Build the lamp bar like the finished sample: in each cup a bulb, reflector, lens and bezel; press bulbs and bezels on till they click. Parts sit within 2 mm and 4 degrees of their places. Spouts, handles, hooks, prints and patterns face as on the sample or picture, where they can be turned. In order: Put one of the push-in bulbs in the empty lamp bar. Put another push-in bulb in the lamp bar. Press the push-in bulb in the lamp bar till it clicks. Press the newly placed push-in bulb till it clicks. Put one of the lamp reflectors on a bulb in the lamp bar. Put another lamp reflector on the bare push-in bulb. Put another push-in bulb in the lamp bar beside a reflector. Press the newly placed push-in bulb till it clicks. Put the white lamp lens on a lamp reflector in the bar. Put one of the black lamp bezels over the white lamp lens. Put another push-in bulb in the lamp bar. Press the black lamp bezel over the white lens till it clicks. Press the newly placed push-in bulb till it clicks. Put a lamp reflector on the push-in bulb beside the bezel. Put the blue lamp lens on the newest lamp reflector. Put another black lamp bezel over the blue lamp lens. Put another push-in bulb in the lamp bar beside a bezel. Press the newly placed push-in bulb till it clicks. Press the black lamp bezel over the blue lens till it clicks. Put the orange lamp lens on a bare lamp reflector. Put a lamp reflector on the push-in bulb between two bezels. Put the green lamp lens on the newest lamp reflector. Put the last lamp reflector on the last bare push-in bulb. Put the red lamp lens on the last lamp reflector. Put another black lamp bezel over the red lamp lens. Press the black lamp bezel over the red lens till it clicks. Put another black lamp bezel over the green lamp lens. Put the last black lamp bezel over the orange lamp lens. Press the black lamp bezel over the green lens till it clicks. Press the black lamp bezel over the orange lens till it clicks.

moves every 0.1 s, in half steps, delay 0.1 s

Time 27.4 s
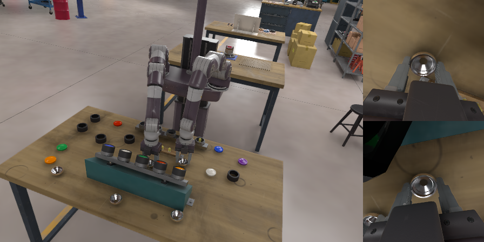C532 R487722499500600500406500534051e486619552 L530722507500600500400500509051e540599529

hold
L500498503500500500500
hold
hold
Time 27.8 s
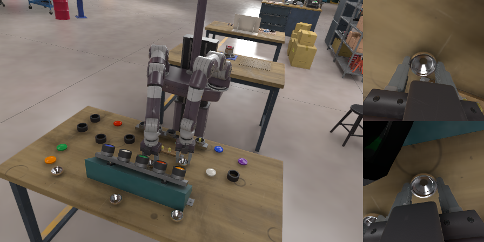C532 R487722499500600500406500534051e486619552 L530722507500600500400500509051e540599529

hold
R501486507 L501488501
R500472517 L503474506
R501462547 L514458523500502500500
R501460578 L527448541500506500500
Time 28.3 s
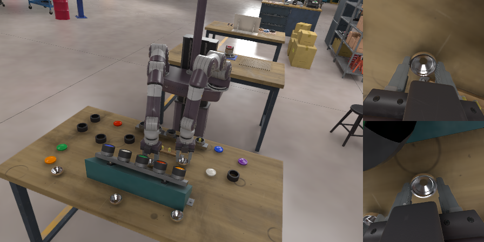C532 R487720500500600500406500534051e486616553 L530720507500600500400500509051e541596530

R503460602 L539446560500514500500
R502464613 L549452572501520499500
R501468617 L554460579501522499500
R500468616 L555464581501522499500
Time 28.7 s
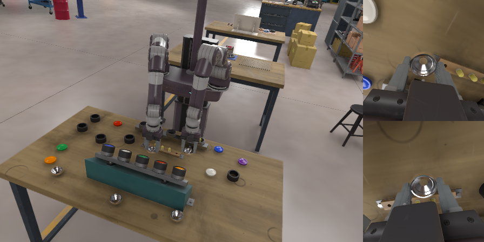C532 R487712519500600499406500534051e486598561 L537710518499600499402499518051e545584535

R501470615501500501500 L552472575501520499500
R502470616 L545480568501516499500
R501474612 L534488551500512500500
R501480600 L521494533500508500500
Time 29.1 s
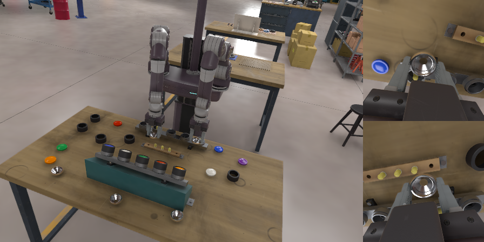C532 R487706542500600499406500534051e487585572 L548704534500600500405500531051e550576540

R501490575 L510498516
R501496550e501492527 Le496500487
R500498525e499498518
Re499498507
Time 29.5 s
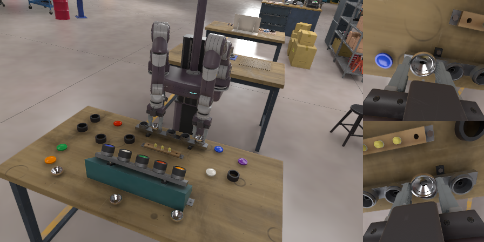C532 R488703558500600500406500534051e487579579 L550703538500600500406500535051e551576540

hold
hold
R506500514 L506500514
R508502525 L510502527
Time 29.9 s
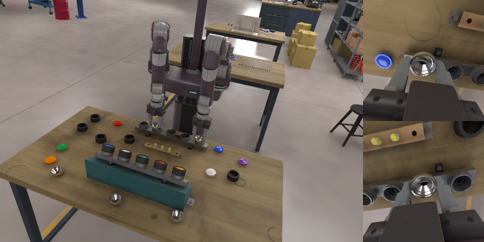C532 R488703559500600500406500534051e487579580 L550703538500600500406500534051e551576539

R511506537500502500500 L514506537
R513510541 L514510540
R508518528 L511518528
R504524513 L506524514
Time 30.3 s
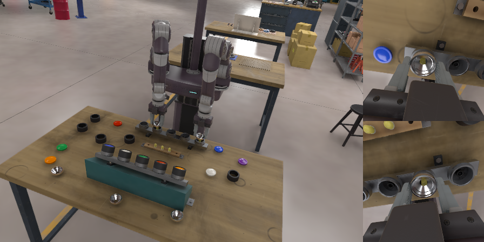C532 R490705565500600500406500535051e489579582 L553705544500600500406500534051e550577538

R501524504e501524493 L501524504
R501522501e500522500 L500522503e490526484
R500514503e500516503 L500514503
R499506501500500500511 L499506501500500500510
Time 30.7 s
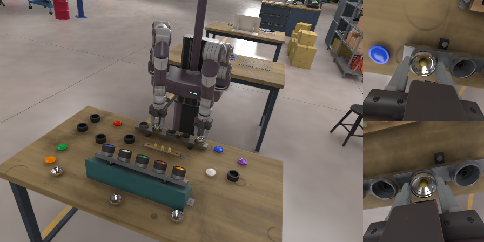C532 R490710567500600500406500535051e489584580 L553710546500600500406500534051e549583536

R500502503
hold
hold
R500496500 L501496501
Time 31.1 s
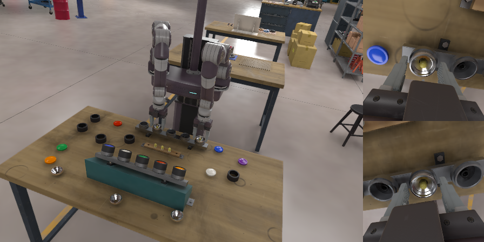C532 R490711567500600501406500535062e489585580 L553711546500600500406500534061e549584535

R500484500 L501488501
R500474497 L500478503
R500474475 L500464503
R500482446 L500454503
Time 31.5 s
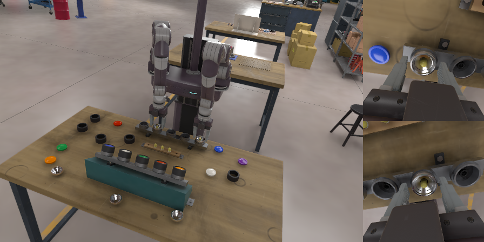C532 R490708566500600500406500535062e489582582 L553709545500600500406500534061e549582536

R502498417 L501460501
R500514398500500500469 L501472501
R500522393 L500486500
R500524401
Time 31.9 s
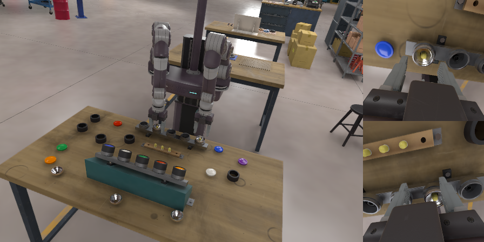C532 R491708551500600501406500535047e489585576 L554701546500600500406500534061e551574541

R502520428
R502512456
R500504480
hold
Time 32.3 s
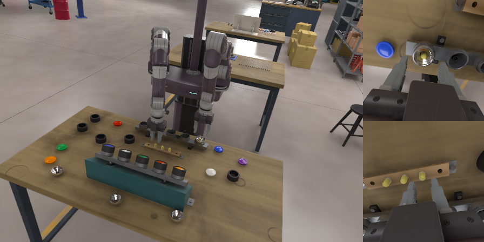C532 R491712534500600501406499535031e489593568 L553701545500600500406500534061e551573541

L500498503
hold
R500502503 L500498500500500500513
R500512503499500499500 L503502492
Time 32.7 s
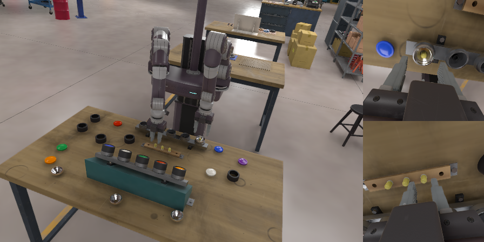C532 R491712533500600501406500535031e489594568 L553700546500600500406500534061e551573541

R500522503 L507506479
R499528501 L513512456
R499526501 L517518435
L520524418499500499500
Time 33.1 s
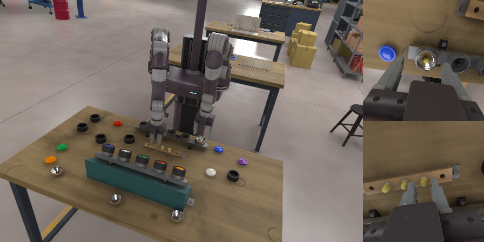C532 R490716534500600500406500535031e489597566 L555702541500600500406500534074e554575539

R500504503499500501470 L523526412
L523524410
L524526408
L523526407
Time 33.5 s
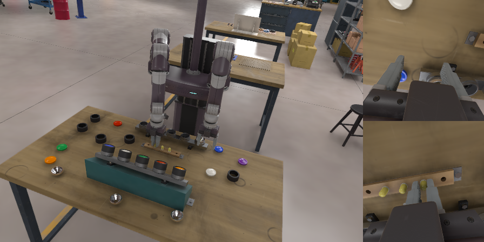C532 R490718534500600500406500535012e489599566 L560708522500600500406500535074e561581532

R500496503 L524526408
R500486503 L523524415
R497476506 L520520424
R483466525 L513514445
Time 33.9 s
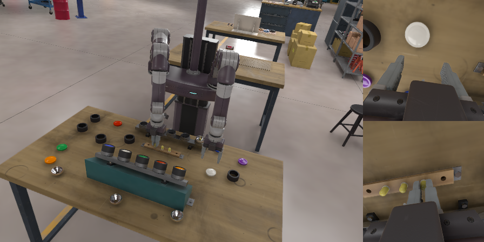C532 R491717534500600500406500535012e489598566 L565714503500600501406500535074e566589525

R469462548 L507508467
R455466571 L503500486
R445470586
R440472590 L499498501
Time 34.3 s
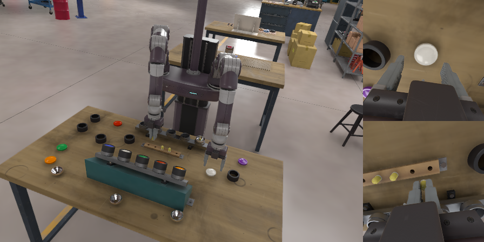C532 R485710542500600499406500535012e485589572 L567716495500600500406500535074e568594523

R440472590
R445476586
R450478578
R462484558
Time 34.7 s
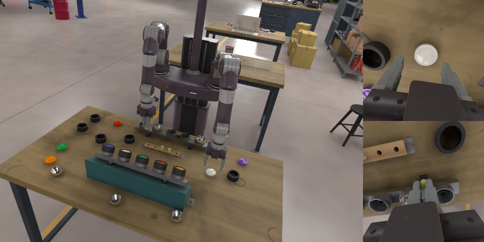C532 R473705560500600499406501535012e477581581 L567716495500600500406500534074e568594522

R476490538
R487496518
R496498507
hold
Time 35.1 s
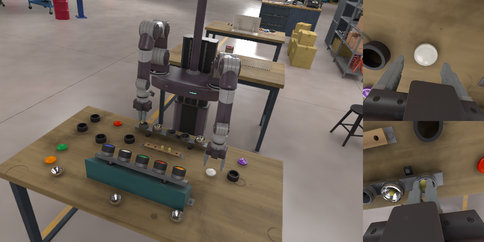C532 R468703568500600500406500535012e473578586 L567716495500600500406500534074e568594522

hold
R503502511 L497504500
R506508520 L493510499
R508516528 L493516499
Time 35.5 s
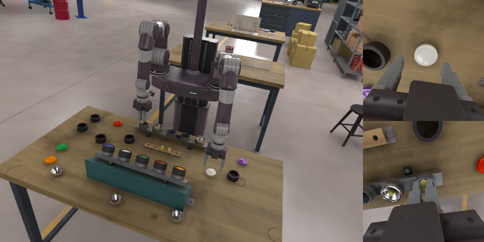C532 R468703569500600500406500535012e473578586 L567717494500600500406500534074e568595522

R511520531 L494516497
R508522523e501520501 L496518499e496512496
R504522513 L497518500
R500518506 L499516501
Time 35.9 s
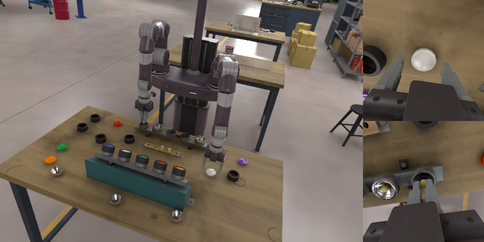C532 R470707574500600500406500535012e473581586 L565720494500600500406500534074e567598521

R500516503 L499512501
R499512501 L499506501
R500506503e500508506 Le497504497
Re500504506
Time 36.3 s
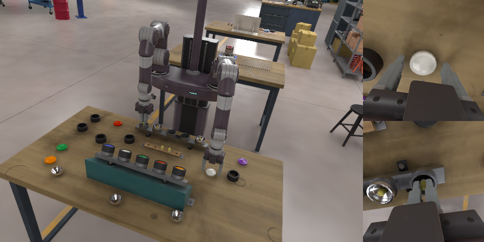C532 R470711574500600500406500535012e473584584 L565723494500600500406500534074e567601520

hold
hold
R501500501500498500510 L500500503500500500460
L500498503500500500460
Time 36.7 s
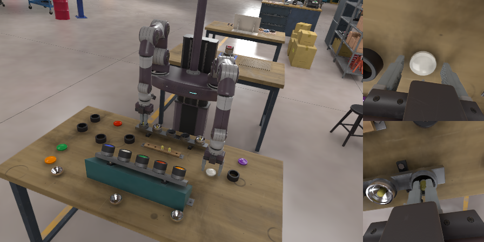C532 R470711574500600500406500535012e473585585 L565723494500600500406500534074e567601520

L500498503500500500460
L501498501500500500490
L501498501500500500490
L499498501500500500490
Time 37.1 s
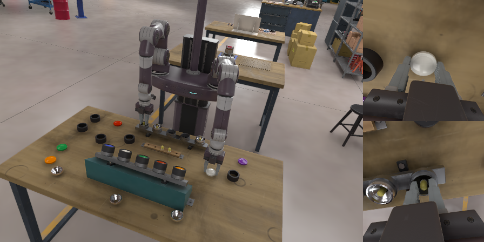C532 R470711574500600500406500534022e473585585 L565724494500600500406500534050e567601520

L499498501
hold
hold
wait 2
R499486501 L497486506
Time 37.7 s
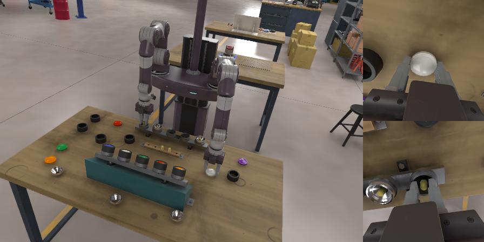C532 R470711574500600500406500534022e473585585 L565724494500600500406500534050e567601520

R499476501 L489474511
R500480503 L467468530
R500490503500500500478 L448470549
L435476559
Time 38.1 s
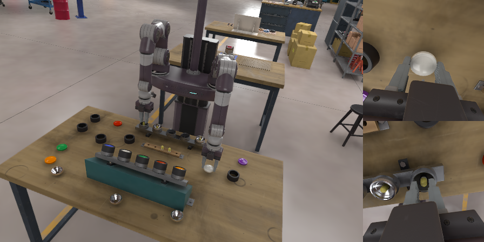C532 R470708574500600500406500534019e473582587 L561719497500600500406500534050e565597522

L429480562
R499502501 L429484565
R500504503 L429484565
R500510503 L428486566
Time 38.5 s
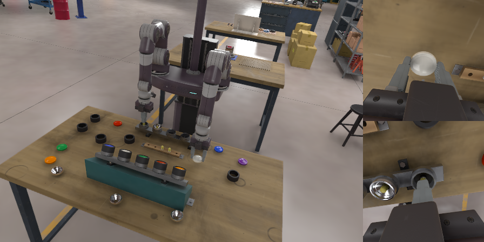C532 R469708574500600500406500534000e473582587 L546715510501600500406501534050e553590527

R500514503 L429486565
R501516501 L428486566
R501522501 L428484566
L428484563
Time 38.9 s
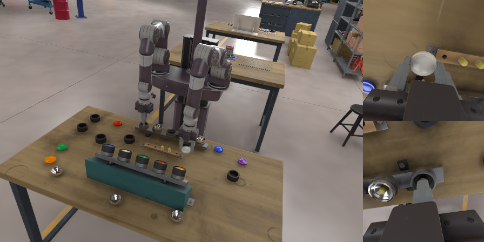C532 R470709574500600499406500534000e473583586 L532712523501600499406501534050e540587535

R500520503 L428486563
R500510503501500499500 L426486562
R497496503 L428486563501500501500
R482484501e486486506 L426484565e473494532
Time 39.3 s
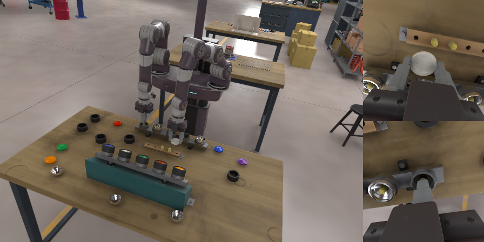C532 R469709574500600500406500534000e473583586 L517709536501600499406501534050e528584546

R462474498e473480510 L428484566e456490561
R432482497 L428484569
R407494494500500500540 L429482568
R393504494500500500540 L429484565
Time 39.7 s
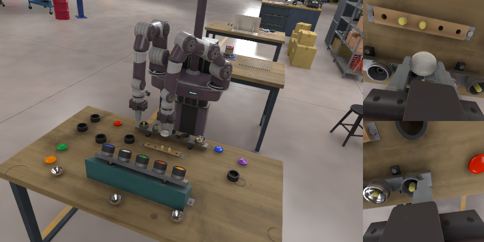C532 R459706574501600500406501534001e467580588 L502706549501600499406501534050e519582559

R387508491499500501540 L432486559
R385510493500500503540 L449490548
R385510493500500503526 L467492532
R388512493 L484494516
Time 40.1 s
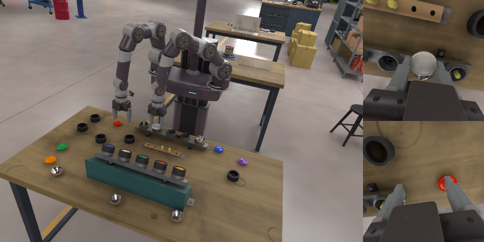C532 R435708572501600499406502534082e453584590 L490704559501600499406501534050e513581569

R388512490
R388512490
R387512491
R385512493
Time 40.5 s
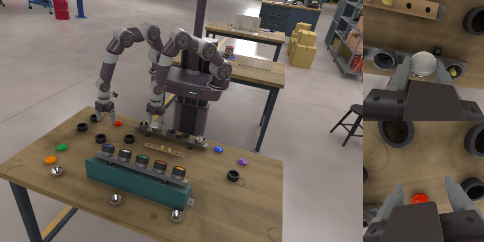C532 R412711570501600499406502534082e440591591 L488703560500600500406500534050e512581571

R387512491
R394512493
R402510493
R428506493
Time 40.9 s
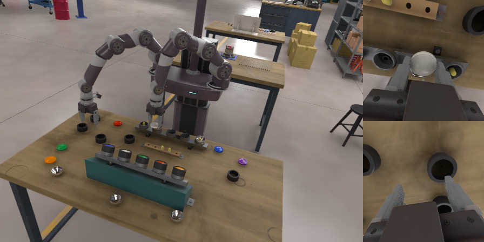C532 R389714568501600500406501534082e428602592 L488703560500600500406500534050e512581571

R456502496
R479500499
hold
hold
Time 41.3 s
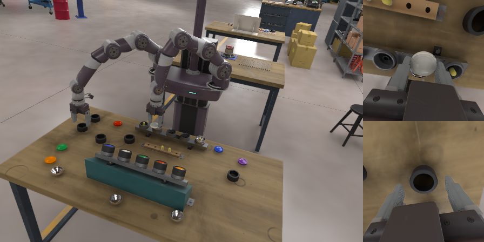C532 R380715567501600500406501534082e423608593 L488703560500600500406500534050e512581571

hold
hold
hold
R506498500 L504500501
hold
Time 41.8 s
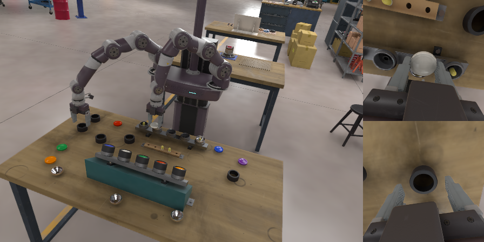C532 R380715567500600500406500534082e423609593 L488703560500600500406500534050e512581571

hold
hold
R503502503 L506500509
R503506503 L510502518
R501510504 L517506528
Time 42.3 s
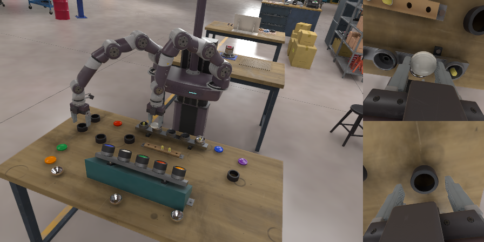C532 R380715567500600500406500534082e424609592 L489704561500600500406500534050e512581571

R501510504 L518508533
R503510503 L515512527
R503510500 L510514516
R503510500 L507514507
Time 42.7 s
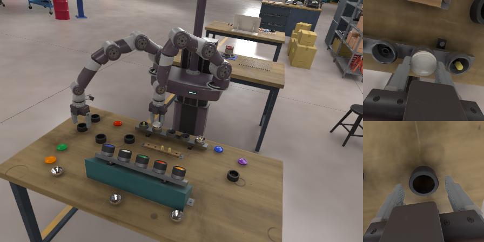C532 R380718568500600500406500534082e423611592 L491705566500600499406500534050e511581574

R501508501 L503512503501500501500
R501504501 L503510500
L503506500
hold
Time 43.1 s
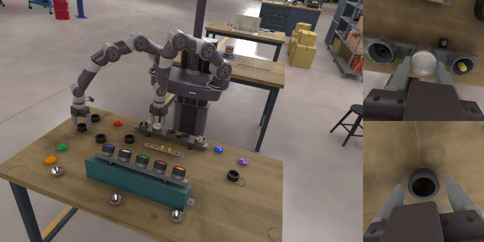C532 R380720568500600500406500534082e423612592 L492708567500600500406500534050e510583574

hold
hold
R503498500500500500460 L504502501500500500511
R503496500500500500460
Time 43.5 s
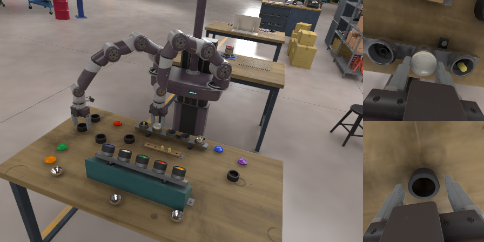C532 R380720568500600500406500534082e423613592 L492708567500600500406500534050e510583574

R503496500500500500460
R503496503500500500490
R503498503500500500490 L501498501
R501498501500500500490
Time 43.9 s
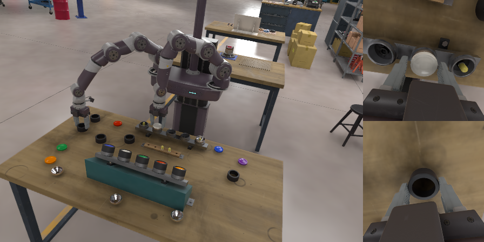C532 R380720568500600500406500534059e423612592 L492709567500600500406500534061e510584574

hold
hold
hold
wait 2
R504482501 L503486500
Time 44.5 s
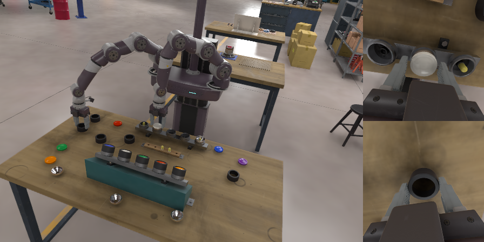C532 R380720568501600500406501534059e423613592 L492709567500600500406500534061e510584574

R504468501 L504474499
R501460501 L507470484
R503464503 L513474465
R503476500 L519488434
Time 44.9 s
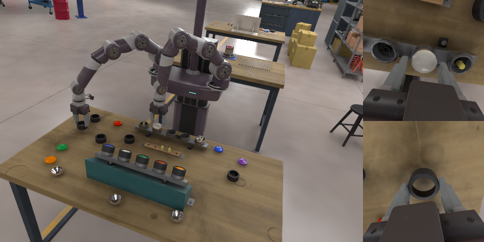C532 R380716568500600500406500534059e423609593 L492705566500600500406500534061e512580573

R503490500 L524504411500500500469
L529520401
L530528400
L529530407
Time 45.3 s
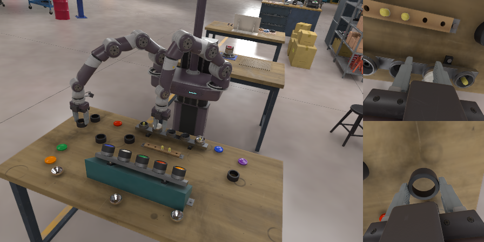C532 R380713568501600500406501534059e424606593 L496705549500600501406500535030e517582561

L524530417
L519522439
L514514463
L506506483
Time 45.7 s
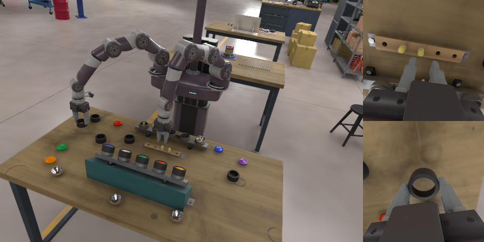C532 R380713568500600500406501534059e424606593 L501711533500600501406500535030e521589549

hold
L503498500
hold
hold
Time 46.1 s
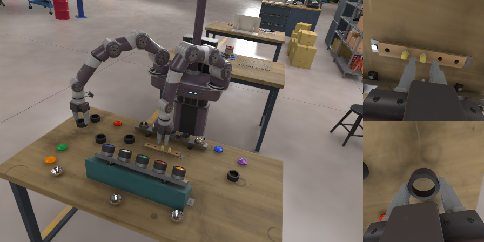C532 R380713568501600500406501534059e424606593 L502712530500600501406500535030e521590548

hold
R516494499 L503512503
R533492499 L501524504499498501500
R559488497 L503530503
